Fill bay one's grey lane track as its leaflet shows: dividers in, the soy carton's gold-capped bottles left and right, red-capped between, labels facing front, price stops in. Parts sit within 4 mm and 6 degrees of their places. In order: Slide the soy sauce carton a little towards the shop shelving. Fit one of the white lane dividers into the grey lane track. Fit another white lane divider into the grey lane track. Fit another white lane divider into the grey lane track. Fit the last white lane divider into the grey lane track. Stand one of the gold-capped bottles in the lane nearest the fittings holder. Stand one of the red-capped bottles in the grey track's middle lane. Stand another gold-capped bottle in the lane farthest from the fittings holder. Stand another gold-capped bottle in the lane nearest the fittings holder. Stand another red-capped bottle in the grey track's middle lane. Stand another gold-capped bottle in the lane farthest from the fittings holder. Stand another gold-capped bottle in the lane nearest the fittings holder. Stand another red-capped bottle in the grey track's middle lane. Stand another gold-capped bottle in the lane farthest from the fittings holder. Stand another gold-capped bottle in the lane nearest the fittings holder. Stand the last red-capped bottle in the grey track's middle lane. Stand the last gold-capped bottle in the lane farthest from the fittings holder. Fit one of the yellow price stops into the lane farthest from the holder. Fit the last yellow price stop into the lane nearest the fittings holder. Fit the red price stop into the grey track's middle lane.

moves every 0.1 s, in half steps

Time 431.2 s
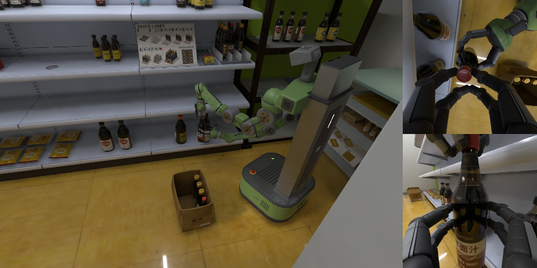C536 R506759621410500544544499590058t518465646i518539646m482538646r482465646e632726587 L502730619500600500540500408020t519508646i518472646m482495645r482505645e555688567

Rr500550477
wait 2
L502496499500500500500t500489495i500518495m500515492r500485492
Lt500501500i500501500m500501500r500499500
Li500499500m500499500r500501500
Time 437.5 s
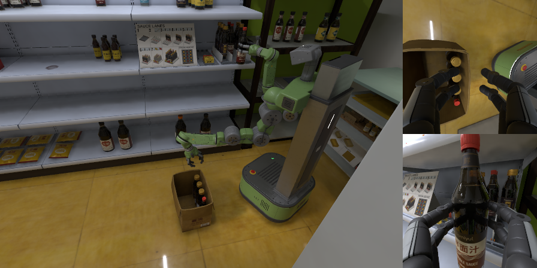C536 R575600660437500577577500563057t519465646i518539646m482538646r482465646e630675604 L499765528535593511589464527039t519528646i518473647m482473646r482528646e554698521

hold
hold
hold
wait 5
R501496507
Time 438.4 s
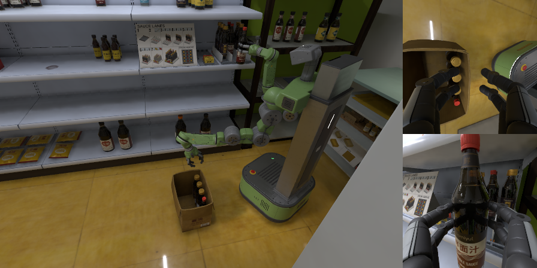C536 R575600660437499577578500563057t519465646i518539646m482538646r482465646e630675605 L498765528535593511589464527039t519528646i518473647m482473646r482528646e554698521

R498496520
R493496539502502499500
R492494556
R488494570503502500500
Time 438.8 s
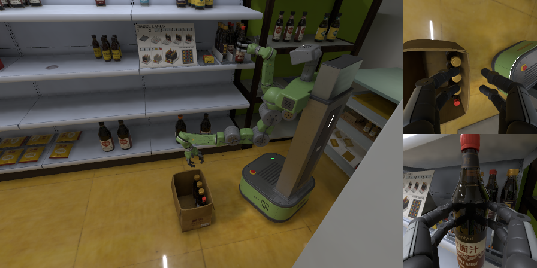C536 R573600666437500578578499563057t519465646i518539646m482538646r482465646e630674609 L498765528535593511589464527039t519528646i518473647m482473646r482528646e554698521

R486494577
R485496580
R487496578
R487500578
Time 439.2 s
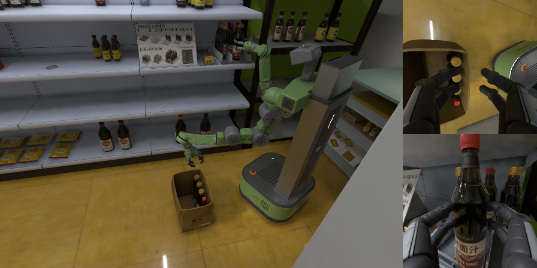C536 R568600685438499578578499562057t519465646i518539646m482538646r482465646e630672619 L498765528535593511589464527039t519528646i518473647m482473646r482528646e554698521

R487506575
R489510569
R492508556
R495504541
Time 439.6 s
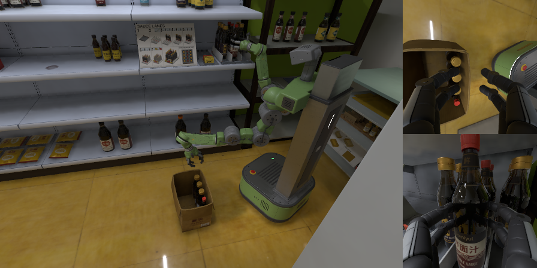C536 R565603700438499578578499562057t519465646i518539646m482538646r482465646e631671627 L498765528535593511589464527039t519528646i518473647m482473646r482528646e554698521

R497500531
R498500525
R499502521
R502506512
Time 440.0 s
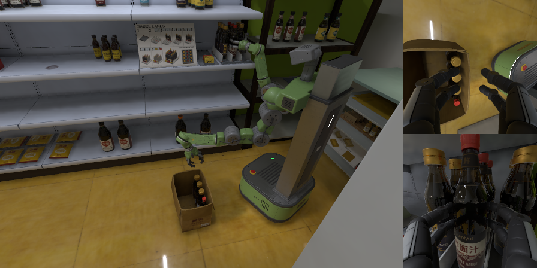C536 R563605707438499578578499562057t519465646i518539646m482538646r482465646e631671630 L498765528535593511589464527039t519528646i518473647m482473646r482528646e554698521

R504504502
R503502497
hold
hold
hold
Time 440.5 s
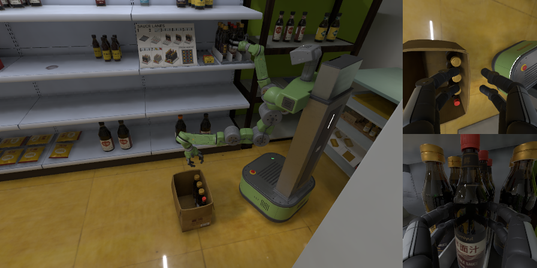C536 R563606707438498578578498562058t519465646i518539646m482538646r482465646e632672630 L499765528535593511589464527039t519528646i518473647m482473646r482528646e554698521

hold
R503502500t500519495i500470492m500470492r500527493
Rt499500500i500499500m500499500r500501500
Rt500499500i500501500m500501500r500499500
Rt500499500i500501500m500501500r500499500
Rt500499500i500501500m500501500r500499500
Rt500498500i500502500m500502500r500498500
Rt500493500i500506500m500506500r500493500
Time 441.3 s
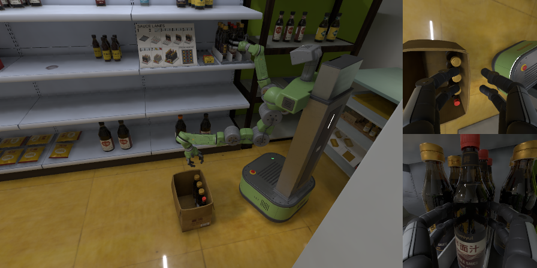C536 R563606707438499578578499562064t518462646i518542647m482542647r482462646e632672630 L499765528535593511589464527039t519528646i518473647m482473646r482528646e554698521

Rt500493500i500505500m500505500
Rt500495501i500502500m500502500
Ri500499500
Rt500498501m500499500
R502498499t500498500
Rt500497500r500500501
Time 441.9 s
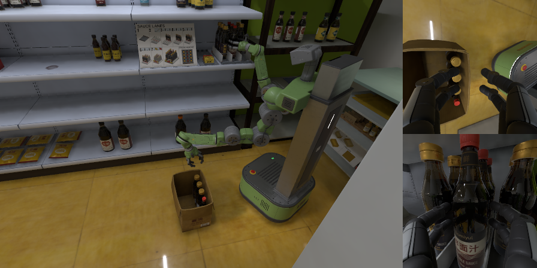C536 R563606707438499578578499562073t518457647i518545647m482545647r482456646e632672630 L499765528535593511589464527039t519528646i518473647m482473646r482528646e554698521

hold
R506498495
R513498487t500497500
R524496472498500501500
R537494457497500500500t500501500
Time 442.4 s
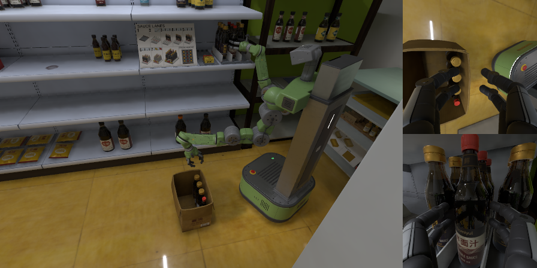C536 R566606704438499578578499562075t518454647i518545647m482545647r482456647e632674628 L498765528535593511589464527039t519528646i518473647m482473646r482528646e554698521

R547492441497500500500
R551484430497500500500
R553474423
R552462415
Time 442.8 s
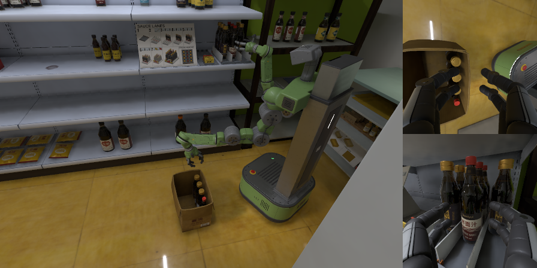C536 R574604692438500578578500562074t518455647i518545647m482545647r482456647e635675623 L499765528535593511589464527039t519528646i518473647m482473646r482528646e554698521

R547460409
R543464405
R530492408497498500500
R508532416497494500500e490536454 Le498498501
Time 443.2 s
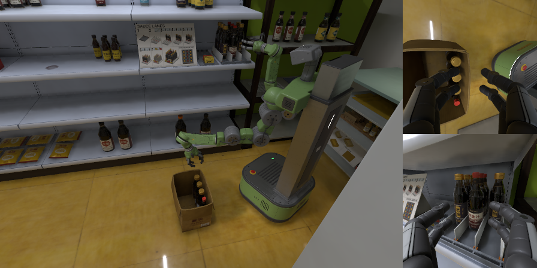C536 R584597670437500578578500563074t518455647i518545647m482545647r482456647e635673614 L499765528535593511589464527039t519528646i518473647m482473646r482528646e553698521

R487566431499492498500
R469586447499490498500
R464592457500490500500
R463596461500490500500
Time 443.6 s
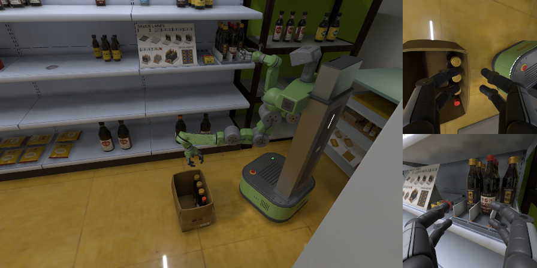C536 R579614657432500573573500568074t518455647i518545647m482545647r482456647e636689604 L499765528535593511589464527039t519528646i518473647m482473646r482528646e554697521

R463596461500492500500
R463594461499492498500
R463594461499490498500
R464594462500490500500
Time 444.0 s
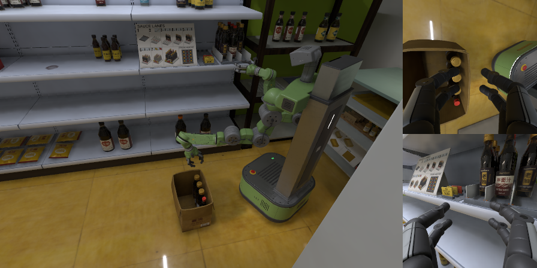C536 R570634649427500569569500573074t518455647i518545647m482545647r482456647e642706597 L499765528535593511589464527039t519528646i518473647m482473646r482528646e553697521

R464596462500490500500
R463594461500490500500
R463594461498492501500
R463594461500492500500
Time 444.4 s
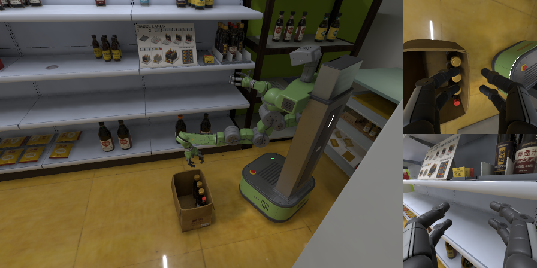C536 R562655640423500564564500577074t518455647i518545647m482545647r482456647e651719590 L499765528535593511589464527039t519528646i518473647m482473646r482528646e553697521

R464594460500492500500
R464594460500490500500
R463592461500490500500
R463592461500492500500
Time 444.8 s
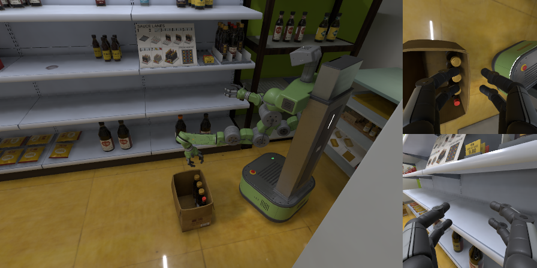C536 R553675632419501559559500581074t518455647i518545647m482545647r482456647e659727586 L499765528535593511589464527039t519528646i518473647m482473646r482528646e553697521

R463594461500492500500
R464594460500492500500
R465594461501492502500
R463594461501492502500
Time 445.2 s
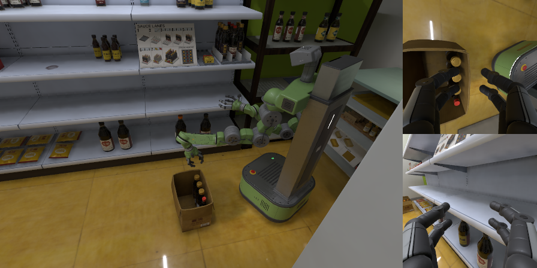C536 R545695623416500555555500584074t518455647i518545647m482545647r482456647e665732584 L499765528535593511589464527039t519528646i518473647m482473646r482528646e553697521

R463592461500490500500
R463592461500492500500
R464594460500492500500
R464594460500492500500
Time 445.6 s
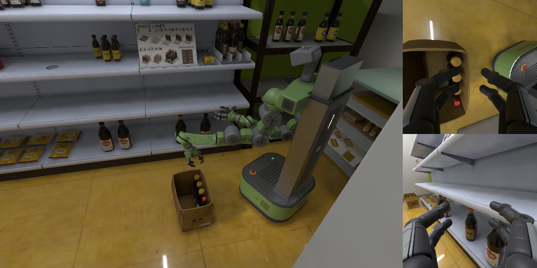C536 R536716614413500550550500587074t518455647i518545647m482545647r482456647e665736583 L499765528535593511589464527039t519528646i518473647m482473646r482528646e553697521

R462592464500492500500
R456592469498492501500
R452580480498492501500
R449562498
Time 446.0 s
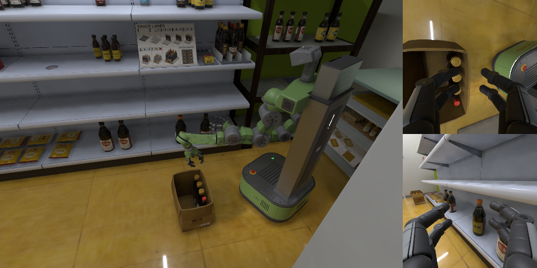C536 R528733608411500546546500589074t518455647i518545647m482545647r482456647e660737582 L499765528535593511589464527039t519528646i518473647m482473646r482528646e554697521

R455542511
R467524514
R482510510
hold
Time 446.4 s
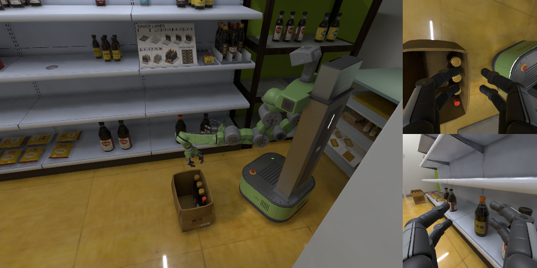C536 R519741610410500545545500590074t518455647i518545647m482545647r482456647e652736583 L498765528535593511589464527039t519528646i518473647m482473646r482528646e554697521

hold
hold
hold
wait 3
R500498500
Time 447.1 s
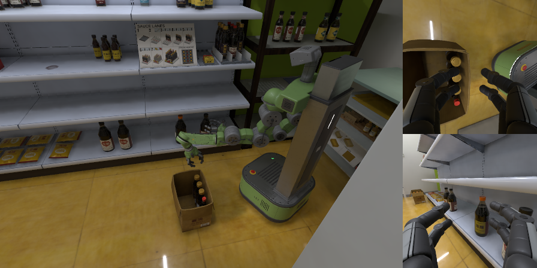C536 R519742610410500545544500590074t518455647i518545647m482545647r482456647e652736583 L499765528535593511589464527039t519528646i518473647m482473646r482528646e554697521

hold
R501498502
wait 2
R500500500
R500508500 L502508499e498512501
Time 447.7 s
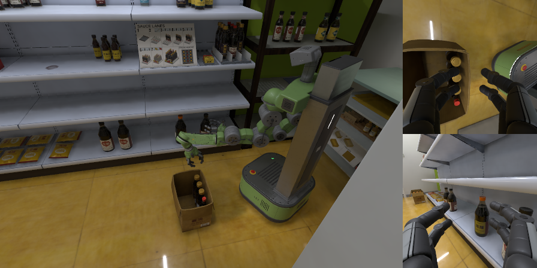C536 R519742610410500545545500590074t518455647i518545647m482545647r482456647e652736583 L499765528535593511589464527039t519528646i518473647m482473646r482528646e553697521

R502522499e500520500 L502522499e498528501
R502538499e500536500 L503538500e498542501
R502548499e500544500 L503548500e498550501
R501556502e498548501 L503556500e497554500
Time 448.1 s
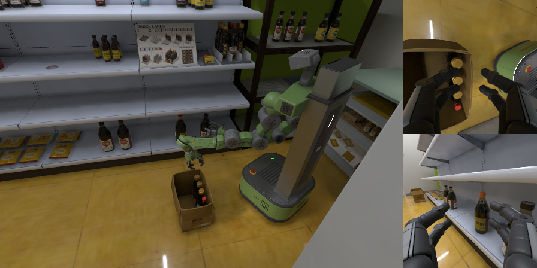C536 R519750610410500545545500590074t518455647i518545647m482545647r482456647e652742583 L499773528535593511589464527039t519528646i518473647m482473646r482528646e554706521

R501548502500500500500e498546501 L500550500e497550500
R500542500e500544500 L500544500e497546500
R502540499e500544500 L500540500e498544501
R502538499e500544500 L502538499e498544501
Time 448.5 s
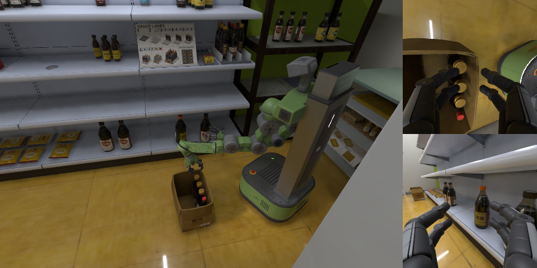C536 R519760610410500545545500590074t518455647i518545647m482545647r482456647e652752583 L499784528535593511589464527039t519528646i518473647m482473646r482528646e553716521

R502528499e500542500 L502528499e500536500
R500512500e500524500 L501512502e498520501
L501500502
hold
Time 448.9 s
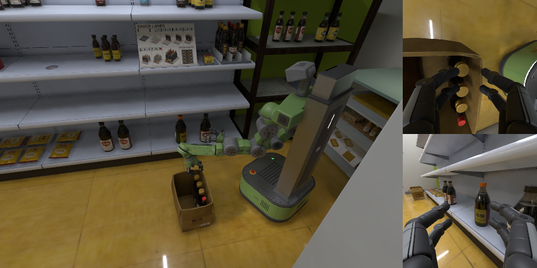C536 R519764610410500544544500590074t518455647i518545647m482545647r482456647e652758583 L499787528535593511589464527039t519528646i518473647m482473646r482528646e554720521

hold
hold
L500510500502500493500
L500522500503500485500
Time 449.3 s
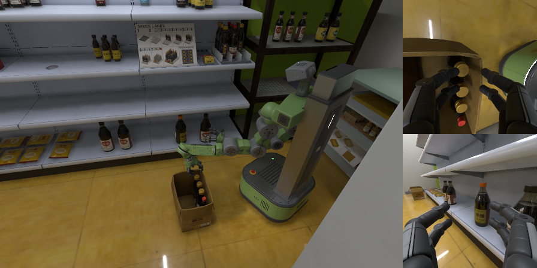C536 R519764610410500545545500590074t518455647i518545647m482545647r482456647e652758583 L499788528536592512588462527039t519528646i518473647m482473646r482528646e552720521

Re500498500 L499536498506500476500e444506495
Re500496500 L497544500508500472500e431512492
Re500496500 L498544501508500478500e444516495
L501538502504500489500
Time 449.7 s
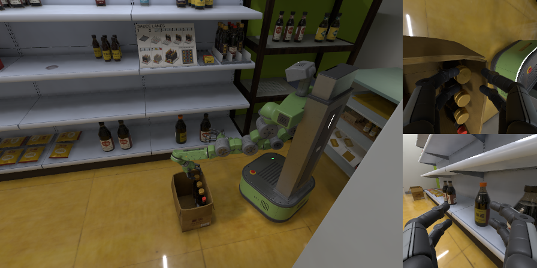C536 R518764610410500544544500590074t518455647i518545647m482545647r482456647e652757583 L499797529553583516580445525039t519528646i518473647m482473646r482528646e539722520

R503498500 L503538500
L502536499
L499530498498500510500
L496522498496500517500
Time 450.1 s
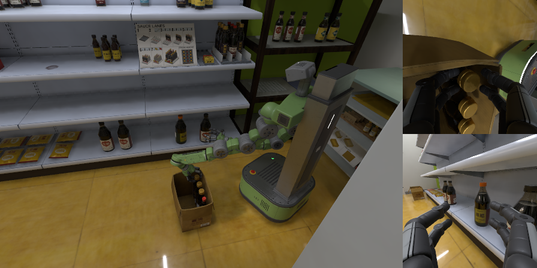C536 R519764610410500545545500590074t518455647i518545647m482545647r482456647e652757583 L499805528553583516580445525039t519528646i518473647m482473646r482528646e538726519

L496508498492500525500
L496496498490500532500
L497492500490500535500
L494492499490500535500
